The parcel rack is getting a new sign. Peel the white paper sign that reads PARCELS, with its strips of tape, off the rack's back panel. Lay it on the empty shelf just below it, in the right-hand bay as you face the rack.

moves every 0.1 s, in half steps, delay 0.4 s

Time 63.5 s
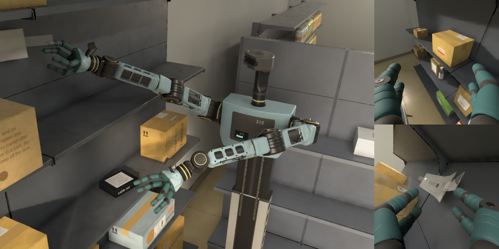C525 R390576540429467437457450575051t519465631i519533631m481533631r481467631e490627609 L474682495420534450447500585112t519566631i519434631m481434631r481566631e589655552

R509490508469484480500m500506501
R509490508471486480500i500501501m500500501r500500501
R506492509475490483500t500506498i500491498m500491498r500509498
R504494509482494489500t500505500i500496500m500496500r500504500
R504496511489498494500t500505500i500496500m500497500
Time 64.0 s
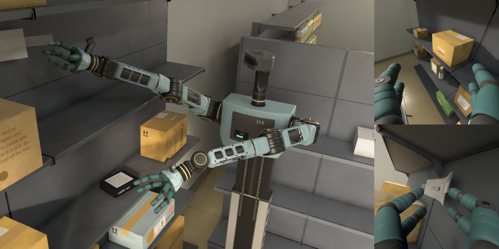C525 R390574540431463438443475578039t519471631i519527631m481527631r481474631e489627610 L474682495420534450447500585112t519566631i519434631m481434631r481566631e589655552

R502498511494500497500t500504500i500493499m500493499r500507499
Rt500513496i500480493m500479493r500521493
Rt500504499i500495499m500495499r500506499
Rt500497501i500506502m500506502r500494502
hold
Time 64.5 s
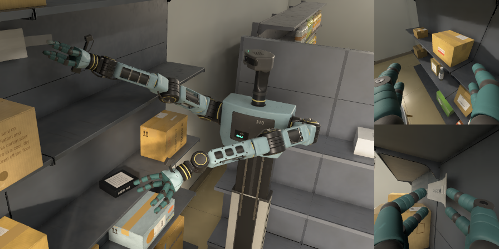C525 R389573542431460439437492577030t519477631i519523631m481523631r481478631e487628612 L474682495420534450447500585112t519566631i519434631m481434631r481566631e589655552

hold
hold
Rr500498500
hold
hold
